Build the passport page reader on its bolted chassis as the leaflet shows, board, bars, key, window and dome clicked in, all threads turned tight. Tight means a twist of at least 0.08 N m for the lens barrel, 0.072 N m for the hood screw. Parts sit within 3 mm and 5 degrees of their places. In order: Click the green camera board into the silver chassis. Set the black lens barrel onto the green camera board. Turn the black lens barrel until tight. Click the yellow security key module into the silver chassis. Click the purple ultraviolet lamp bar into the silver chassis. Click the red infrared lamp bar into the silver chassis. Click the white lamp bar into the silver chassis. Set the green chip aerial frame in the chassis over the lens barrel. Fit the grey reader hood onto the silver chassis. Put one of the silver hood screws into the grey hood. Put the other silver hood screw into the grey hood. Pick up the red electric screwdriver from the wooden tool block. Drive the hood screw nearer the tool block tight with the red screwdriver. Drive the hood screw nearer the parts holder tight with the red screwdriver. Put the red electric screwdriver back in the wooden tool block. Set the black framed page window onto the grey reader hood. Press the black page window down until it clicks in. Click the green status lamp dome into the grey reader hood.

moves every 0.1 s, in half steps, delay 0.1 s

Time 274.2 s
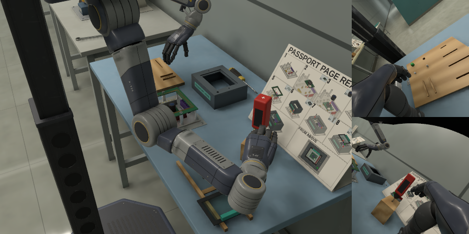C536 R544677447521574563524433571096t515488623i521606624m504606625r487607622l472604602e477651446 L490687610495600499579505561082t515502624i521405625m504405625r488405622l473406607e448607629

L556486456502442501500t500499500i500501500m500501500r500500499
L555486458502440501500t500499500r500501500
L555486458502440501500
L555486458502440501500
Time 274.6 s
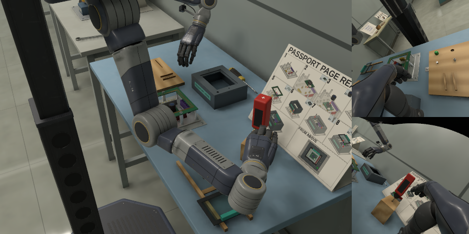C536 R544677447521574563524433571096t515488623i521606624m504606625r487607622l472604602e477651446 L503684601494600499545504589078t515500624i521406625m504406625r488405622l473409608e450609627

L555486458502440501500
L556486456502440501500
L556486456502442501500
L554488455502442501500
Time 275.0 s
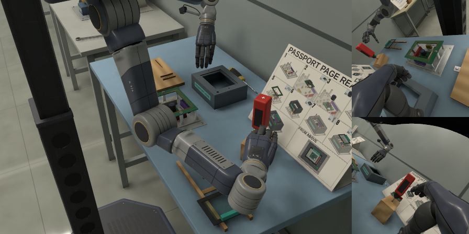C536 R544677447521574563524433571096t515488623i521606624m504606625r487607622l472604602e477651446 L515681591493600498501503600078t515499624i521406625m504406625r488406622l473409608e451609627

L555492458500440500500
L549502464500446500500
L531526474500464500500
L515540486500480500500
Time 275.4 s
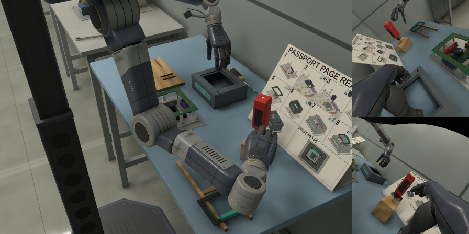C536 R544677447521574563524433571096t515488623i521606624m504606625r487607622l472604602e477651446 L527681583492600495461502592078t515499624i521406625m504406625r488406622l473409608e452611625

L505528496
L497508501
hold
hold
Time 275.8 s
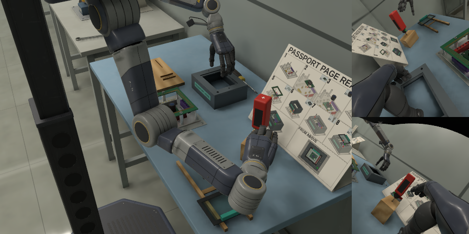C536 R544677447521574563524433571096t515488623i521606624m504606625r487607622l472604602e477651446 L529686582492600494456502590078t515499624i521406625m504406625r488406622l473409608e452613624

hold
hold
L499498502
hold
hold
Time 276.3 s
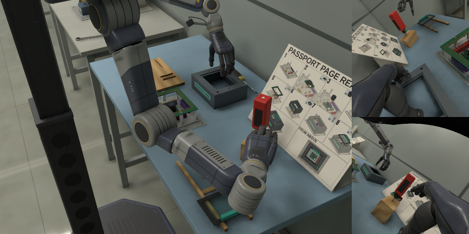C536 R544677447521574563524433571096t515488623i521606624m504606625r487607622l472604602e477651446 L529686582493600495456502590078t515499624i521406625m504406625r488406622l473409608e452613624

L496516500
L495536501
L496548502
L497546501
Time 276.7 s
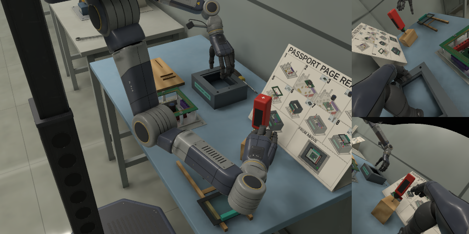C536 R544677447521574563524433571096t515488623i521606624m504606625r487607622l472604602e477651446 L528691582493600494456502590078t515499624i521406625m504406625r488406622l473409608e453616622

L497540501
L497532501500500500500
L496518500
hold
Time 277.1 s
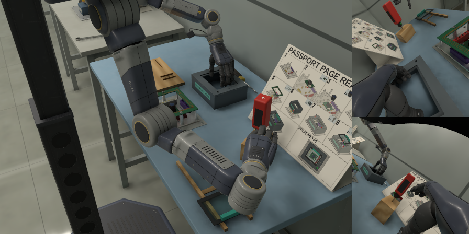C536 R544677447521574563524433571096t515488623i521606624m504606625r487607622l472604602e477651446 L528700582492600494456502590078t515499624i521406625m504406625r488406622l473409608e454619619

hold
hold
Lt499504500i500498500m500504500r500492499l501496499
Lt498508499i501491498r500491499
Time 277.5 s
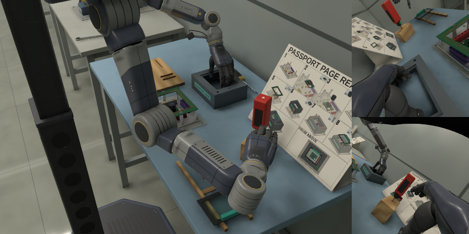C536 R544677447521574563524433571096t515488623i521606624m504606625r487607622l472604602e477651446 L528700582492600494456502590079t515500624i521406625m504407625r488404622l473408608e454619619

Lt498508499r500492499l500495498
Lt499508499i501491498r500494499l499493497
L497498501t499506499i501491497r499491498l498493497
Lt499509498l499495497
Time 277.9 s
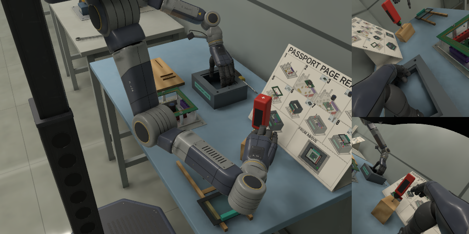C536 R544677447521574563524433571096t515488623i521606624m504606625r487607622l472604602e477651446 L528700582492600494456502590084t513503625i522398624m504410625r488398621l473400604e454619619

Lt499515495i501491497r498491498l499496498
Lt499518494r498491498
Lt499519494i502492497
hold
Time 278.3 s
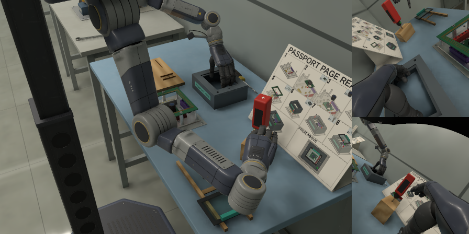C536 R544677447521574563524433571096t515488623i521606624m504606625r487607622l472604602e477651446 L528700582492600495456502590084t511503625i522397623m504410625r487397622l472396602e454619619

hold
L497484501
L497470501
L497474501
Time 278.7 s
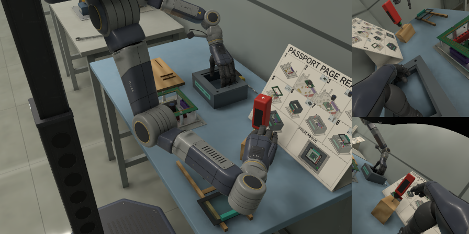C536 R544677447521574563524433571096t515488623i521606624m504606625r487607622l472604602e477651446 L529697582492600494456502590084t511503625i523398623m504410625r487398622l472396602e453618620

L496488500
hold
hold
L497478501
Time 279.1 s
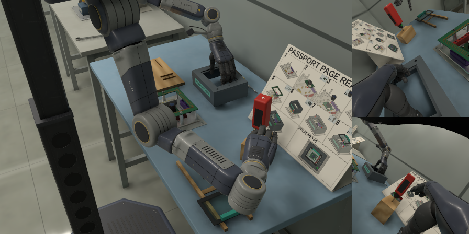C536 R544677447521574563524433571096t515488623i521606624m504606625r487607622l472604602e477651446 L528696582492600494456502590084t511503625i523398623m504410625r487398622l472396602e453617621

L497458501
L499440502
L497432501
L497436501
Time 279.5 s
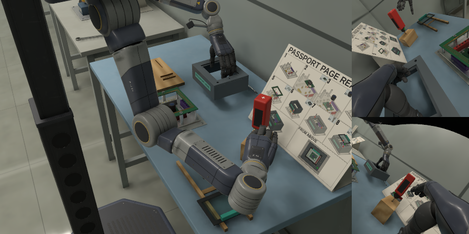C536 R544677447521574563524433571096t515488623i521606624m504606625r487607622l472604602e477651446 L529684582492600494456502590084t511503625i523398623m504410625r487398622l472396602e452612625

L497450501
L496472500
hold
L497498501
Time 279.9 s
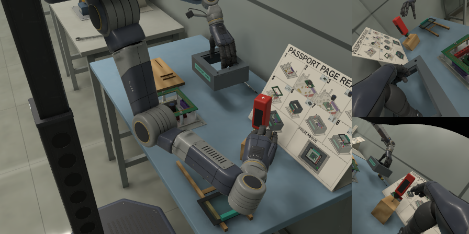C536 R544677447521574563524433571096t515488623i521606624m504606625r487607622l472604602e477651446 L528678582492600494456502590084t511503625i523398623m504410625r487398622l472396602e451608627

hold
B499500500
B491500500
B476499500
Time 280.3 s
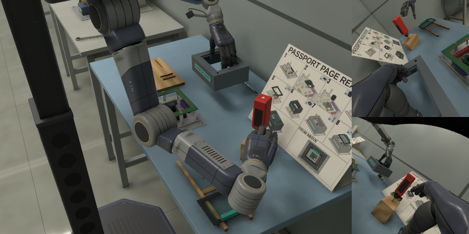C536 R544678446521575563524433571096t515488623i521606624m504606625r487607622l472604602e476651446 L528679582492600494456502590084t511503625i523398623m504410625r487398622l472396602e450608626

B461499499
B452499499
R487494495 B449499499
B452499500
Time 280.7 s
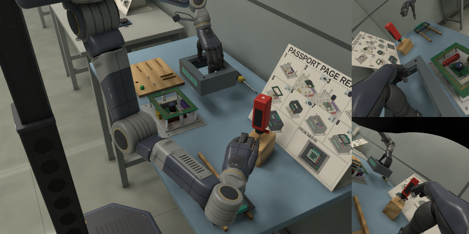C536 R525677436522574563524433570096t515488623i521606624m504606625r487607622l472604602e459651437 L510678572493600495457502590084t511503625i523398623m504410625r487398622l472396602e433608618

B463499500
B479499500
hold
hold
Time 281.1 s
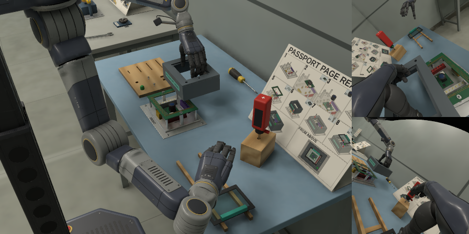C536 R515677431522574563524433570096t515488623i521606624m504606625r487607622l472604602e450651431 L500678566493600495457502590084t511503625i523398623m504410625r487398622l472396602e424608611

hold
hold
hold
hold
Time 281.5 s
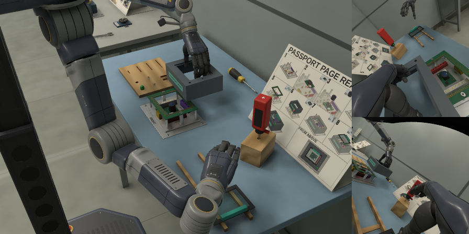C536 R517677432521574563524433571096t515488623i521606624m504606625r487607622l472604602e450651432 L502678567492600494457502590084t511503625i523398623m504410625r487398622l472396602e424608612

hold
hold
hold
hold
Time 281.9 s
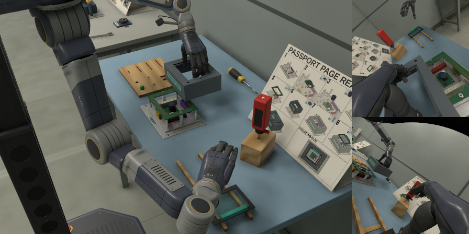C536 R517678432521574563524433570096t515488623i521606624m504606625r487607622l472604602e450651432 L501678567492600494456502590084t511503625i523398623m504410625r487398622l472396602e424608612

L478496483
L458494464500498500500
L445494447
L437496441497498501500
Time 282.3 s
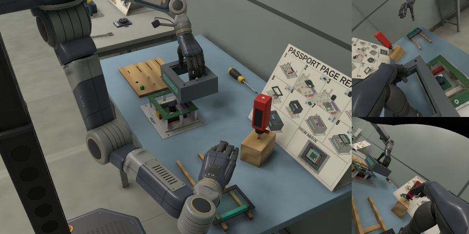C536 R517677432521574563524433570096t515488623i521606624m504606625r487607622l472604602e450651432 L495678560492600494456501590084t511503625i523398623m504410625r487398622l472396602e420608615

L435496437496496502500
L440500440
L456510456499498502500
L475520476
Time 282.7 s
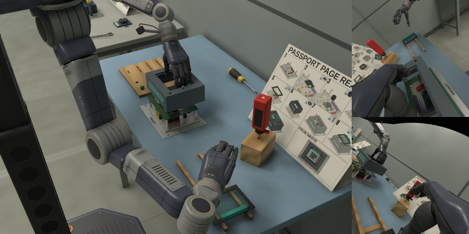C536 R517677432521574563524433570096t515488623i521606624m504606625r487607622l472604602e450651432 L483679548491599493454502589084t511503625i523398623m504410625r487398622l472396602e417607617

L487516490
hold
hold
hold
L497512501
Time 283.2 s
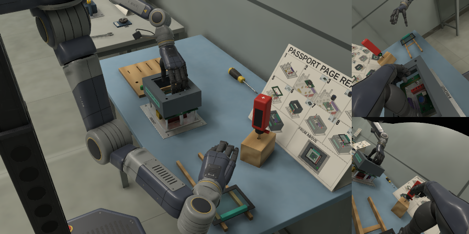C536 R517677432521574563524433571096t515488623i521606624m504606625r487607622l472604602e450651432 L482681546490599493454502589084t511503625i523398623m504410625r487398622l472396602e416608617

L497530501498500499500
L497542498
L497544501
L497542501500500500500
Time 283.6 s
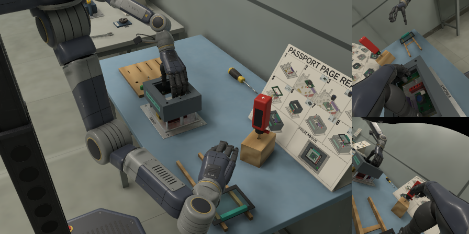C536 R517677432521574563524433571096t515488623i521606624m504606625r487607622l472604602e450651432 L481689546490599492454503589084t511503625i523398623m504410625r487398622l472396602e416614615

L497538501
L497522501
hold
hold
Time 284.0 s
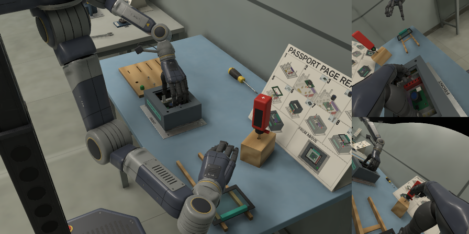C536 R517677432521574563524433571096t515488623i521606624m504606625r487607622l472604602e450651432 L482696546490599492453503588084t511503625i523398623m504410625r487398622l472396602e416617613

hold
L497500501
L497502501
L497506501
L497508501
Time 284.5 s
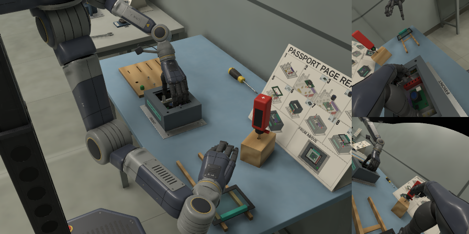C536 R517677432521574563524433570096t515488623i521606624m504606625r487607622l472604602e450651432 L482696546490599492454503588084t511503625i523398623m504410625r487398622l472396602e416617613

L497508501
L497506501
L497506501
L497508501
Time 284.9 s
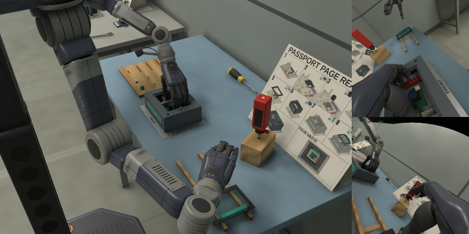C536 R517677432521574563524433570096t515488623i521606624m504606625r487607622l472604602e450651432 L482698546490599492454503588084t511503625i523398623m504410625r487398622l472396602e416619612

hold
L497498501
hold
hold
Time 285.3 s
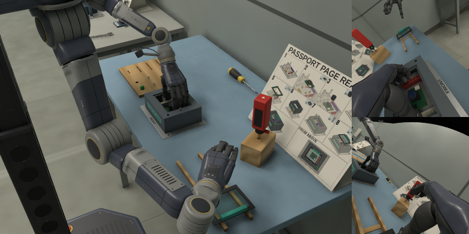C536 R517677432521574563524433570096t515488623i521606624m504606625r487607622l472604602e450651432 L482699546490599492454503589085t511504625i523398623m504410625r487398622l472396602e416619612

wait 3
Lt501509497i500495498r500495499
Lt500502500i500499500r500499500
L497494501t500500501i500500501r500500499l500501501
L497480501i500500501r500500499l500503502
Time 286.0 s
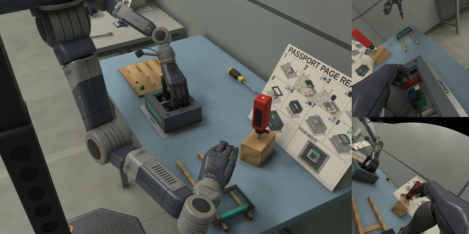C536 R517677432521574563524433570096t515488623i521606624m504606625r487607622l472604602e450651432 L482699546490599492454503589084t511503625i523398623m504410625r487398622l472396602e416619612

L497468501t504503499i499505501m500494500r500501500l500501500
L497462501t504501499i498507502r500506500l500503501
L495468501t504503499m500496500l500504502
Ll500503502
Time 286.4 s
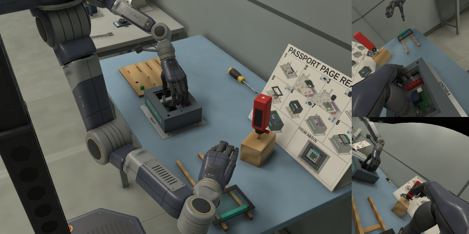C536 R517678432521574563524433570096t515488623i521606624m504606625r487607622l472604602e450651432 L482692546491599491454503589080t513499625i521403625m504405625r487402621l473402605e416614614

Lt501501499
hold
hold
hold
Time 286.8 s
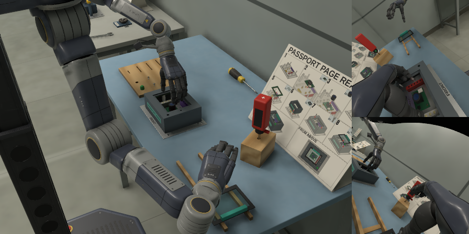C536 R517677432521574563524433570096t515488623i521606624m504606625r487607622l472604602e450651432 L481691546490599492454503588082t515502624i521404625m504405625r487404621l472404606e416614615

hold
L497498501i500499500m500503500r500501500
Lt500503500i498496500m500518494r500514499l500505502
Lt500507500i496493499m501542477r501542486l503527503
Lt500508500i495493499m502543460r502552462l507552487
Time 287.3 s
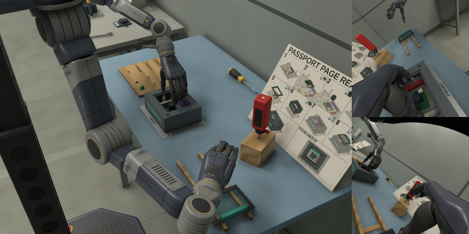C536 R517677432521574563524433570096t515488623i521606624m504606625r487607622l472604602e450651432 L481691546490599492454503588077t515506624i519400625m504429617r488424618l473414609e416614615

Lt500506499i496495499m502528459r502536449l506550460
Lm501510474l502526453
Ll500503470
Li500499500r501500495l500498491
